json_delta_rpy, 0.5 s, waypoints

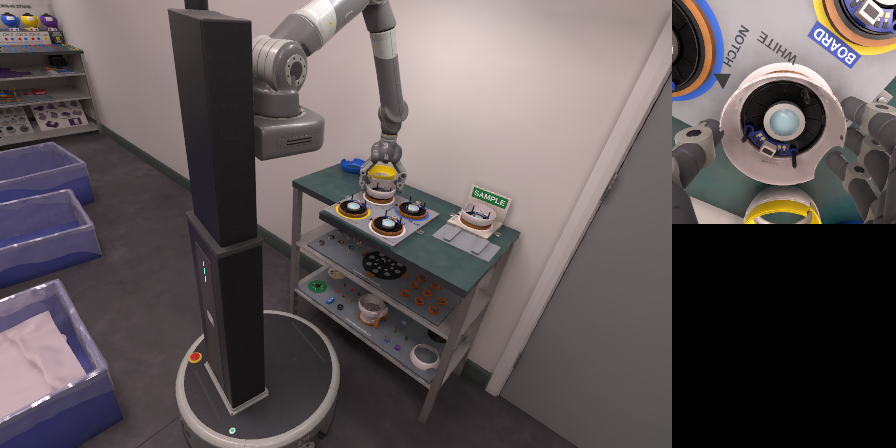R 553 64 67, 0 0 -100, -67 75 0, 112, tips 0 -70 175, 30 60 178, 0 66 178, -30 56 178. Base. Camera -406 -824 674, 55 65 -53, 79 -60 9

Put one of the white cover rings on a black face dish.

{"arm": {"position": {"x": 0.1, "y": 0.1, "z": -3.1}, "rotation": {"roll": 0.0, "pitch": -0.1, "yaw": 0.1}, "thumb": {"thumb_x": 0.0, "thumb_y": -1.7, "thumb_z": -0.2}, "index": {"index_x": 0.0, "index_y": 1.4, "index_z": -0.1}, "middle": {"middle_x": 0.0, "middle_y": 1.7, "middle_z": 0.1}, "ring": {"ring_x": 0.0, "ring_y": 1.1, "ring_z": 0.0}}, "base": {"forward": 0.1, "left": 0.0, "turn_left": 0.0}}
